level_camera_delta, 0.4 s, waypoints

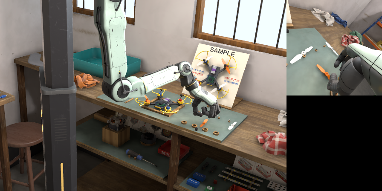R 335 789 1605, 2 100 0, 96 -2 -28, 10, tips 22 35 129, 24 77 131, 8 52 89, -13 48 79. Base. Camera 838, 2 40 92, 100 -6 0

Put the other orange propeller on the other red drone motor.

R502534506499500499501t500500500i500500500m500500500r500500500
